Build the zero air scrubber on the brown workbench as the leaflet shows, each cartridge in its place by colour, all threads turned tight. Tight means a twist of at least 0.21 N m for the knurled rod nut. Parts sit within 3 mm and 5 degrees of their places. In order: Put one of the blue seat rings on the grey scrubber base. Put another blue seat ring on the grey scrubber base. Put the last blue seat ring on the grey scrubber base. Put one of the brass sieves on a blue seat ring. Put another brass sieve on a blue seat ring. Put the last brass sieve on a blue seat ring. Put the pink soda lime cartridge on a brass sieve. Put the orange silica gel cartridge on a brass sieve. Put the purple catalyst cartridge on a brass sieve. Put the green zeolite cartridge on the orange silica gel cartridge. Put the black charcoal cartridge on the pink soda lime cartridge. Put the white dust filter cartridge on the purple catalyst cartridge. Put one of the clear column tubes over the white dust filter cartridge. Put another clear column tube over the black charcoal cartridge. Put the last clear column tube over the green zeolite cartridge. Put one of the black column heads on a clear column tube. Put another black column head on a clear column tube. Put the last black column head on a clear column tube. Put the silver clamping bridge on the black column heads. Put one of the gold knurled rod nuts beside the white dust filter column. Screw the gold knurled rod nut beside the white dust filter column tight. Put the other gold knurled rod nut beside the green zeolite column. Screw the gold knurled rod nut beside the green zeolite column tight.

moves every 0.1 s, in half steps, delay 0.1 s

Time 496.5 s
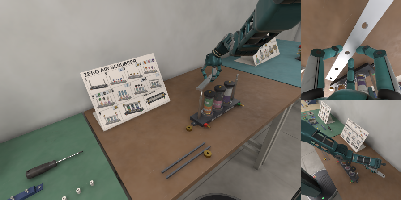C532 R588615482500600500578500438038t500467653i521512650m479512650e588545408

R500460500e500462500
R499460498e500462500
R499460498e500460500
R500458500e500460500
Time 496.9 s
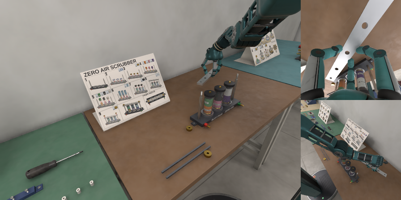C532 R588606482500600500578500438038t500467653i521512650m479512650e588537408

R500460500e500460500
R500460500e500460500
R500458500e500460500
R500462500e501460502
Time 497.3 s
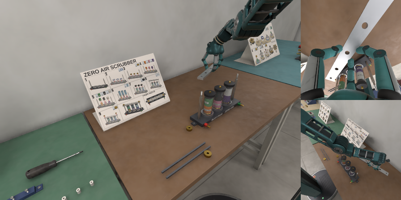C532 R588598482500600500579500438038t500467653i521512650m479512650e588528408

R499474498e502458504
R499488498
hold
hold
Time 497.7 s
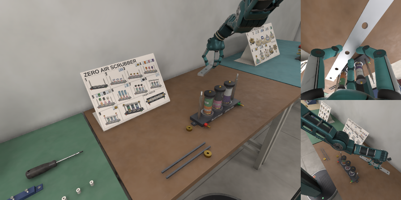C532 R588594482500600500578500438038t500467653i521512650m479512650e588520408

hold
hold
R498486483500502500500
R495474464500504500500
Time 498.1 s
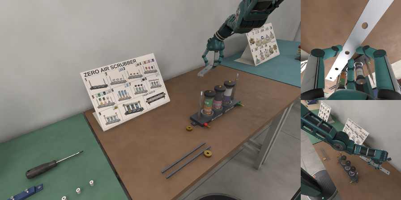C532 R588593482500600500578500438038t500467653i521512650m479512650e588520408

R492466446500508500500
R491456435500510500500
R491452426500510500500
R488454412500514500500
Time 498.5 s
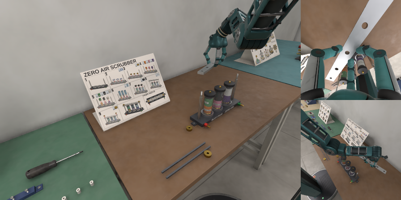C532 R586585470500600500575500433038t500467653i521512650m479512650e585535396

R486456395498516501500
R484474382498518501500
R484496376498518501500
R484516376498518501500
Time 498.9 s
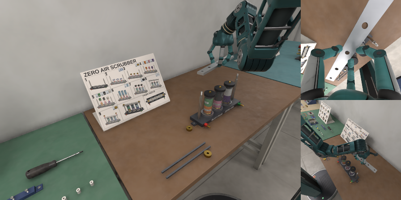C532 R583579446500600501566501425038t500467653i521512650m479512650e581548377

R486530386498516501500
R489530413497512499500
R491520444497508499500
R495510473500504500500
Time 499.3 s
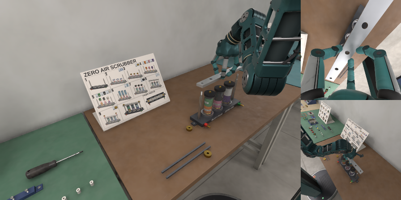C532 R580584424500600500557500418038t500467653i521512650m479512650e576556354

R500504491
hold
hold
hold
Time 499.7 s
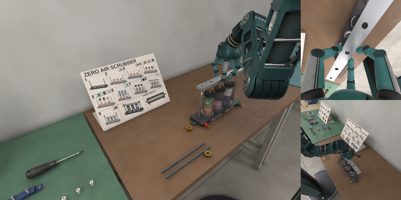C532 R580585422500600500556500417038t500467653i521512650m479512650e575557350

hold
hold
R501508497503502501500
R502516495505502504500
R502520495505500504500
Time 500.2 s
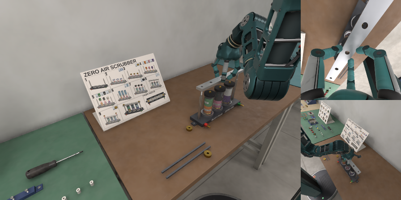C532 R580587422499600501556501417038t500467653i521512650m479512650e575557349

R501522497
R499524498
R500526500
R500526500
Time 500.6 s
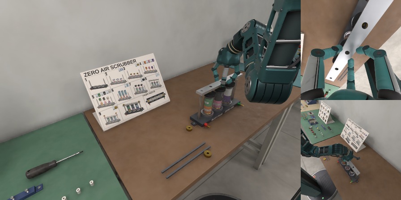C532 R580592421498600503556503417038t500467653i521512650m479512650e574557345

R500524500
R500514500
hold
hold
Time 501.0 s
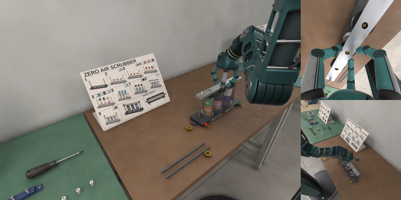C532 R580596421498600503556503417037t500467653i521512650m479512650e574557344

R500502500t500508498i496497498m505497498
Rt500501500i499500500m500500501
Rt500499500i501501500m499501500
Rt500499500i502501500m498501500
Rt500499500i502501500m498501500
Rt500498499i503502500m497502500
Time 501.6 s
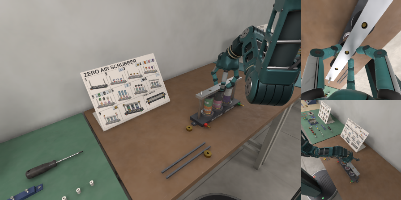C532 R580597421498600503556504417041t500464653i522512650m478513650e574558344

Rt500494499i510506501m490506501
Rt500495500i513507502m488507502
Rt500499500i508505502m492505502
hold
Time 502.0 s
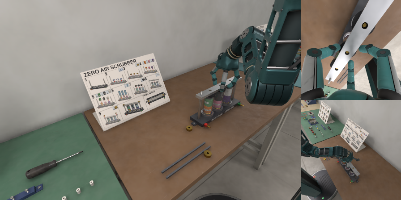C532 R580597421498600503556504417061t500459653i532519652m468519652e574558344

hold
hold
R500486500t500505500i495497500m505497500
R497474499t500511500i491495500m510494500
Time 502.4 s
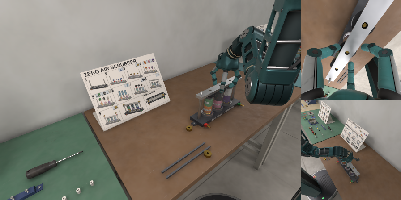C532 R580596421498600503556504417062t500460652i534519652m466519653e574558344

R490472494500496500500t500512500i490494500m511494500
R479474486499490498500t500502499i497498499m503498499
R458470474499480498500t500506498i491495497m509495497
R440466466500474500500t500503500i497498500m502499500
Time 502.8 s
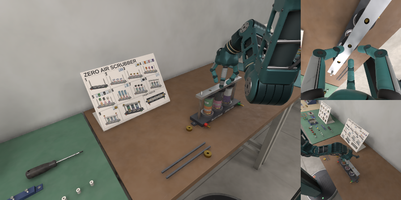C532 R575589418499600503563503422039t500471652i524514651m477513652e573558343

R442470467500474500500t500504499i496498499m505497498
R455478474499478498500t500508498i491495497m510494496
R459482476497480499500t500499501i500500501m500500501
R452484473498476501500t500502500i497498500m503498500
